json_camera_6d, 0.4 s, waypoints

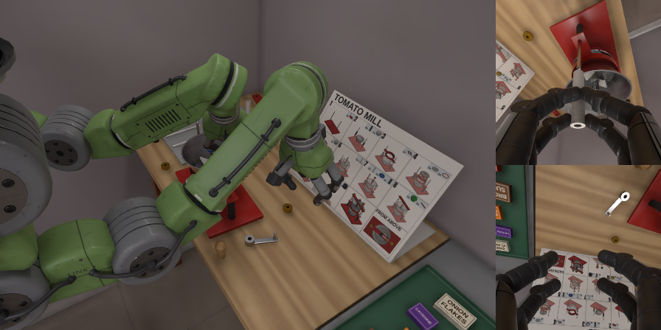R 123 42 705, 22 57 79, -72 -45 53, 44, tips 19 -30 146, 18 30 146, -18 30 146, -18 -30 146. L -46 -49 826, -1 35 94, -100 3 -2, 0, tips 19 8 143, 18 -4 142, -18 -14 145, -18 13 145. Base. Camera 794, 0 -76 -65
{"right": {"position": [0.123, 0.042, 0.705], "rotation": [-0.658, 0.684, -0.316, -0.721, -0.451, 0.526], "gripper": 0.044, "thumb": [0.019, -0.030, 0.146], "index": [0.018, 0.030, 0.146], "middle": [-0.018, 0.030, 0.146], "ring": [-0.018, -0.030, 0.146]}, "left": {"position": [-0.046, -0.049, 0.826], "rotation": [0.030, 0.937, -0.347, -1.000, 0.026, -0.017], "gripper": 0.000, "thumb": [0.019, 0.008, 0.143], "index": [0.018, -0.004, 0.142], "middle": [-0.018, -0.014, 0.145], "ring": [-0.018, 0.013, 0.145]}, "base": [0.000, 0.000, 0.000]}

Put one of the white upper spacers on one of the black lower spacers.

{"right": {"position": [0.123, 0.041, 0.705], "rotation": [-0.658, 0.684, -0.316, -0.721, -0.450, 0.527], "gripper": 0.044, "thumb": [0.019, -0.030, 0.146], "index": [0.018, 0.030, 0.146], "middle": [-0.018, 0.030, 0.146], "ring": [-0.018, -0.030, 0.146]}, "left": {"position": [-0.046, -0.009, 0.861], "rotation": [0.029, 0.938, -0.346, -1.000, 0.024, -0.018], "gripper": 0.000, "thumb": [0.019, 0.001, 0.140], "index": [0.018, 0.007, 0.137], "middle": [-0.018, 0.006, 0.136], "ring": [-0.018, -0.006, 0.137]}, "base": [0.000, 0.000, 0.000]}
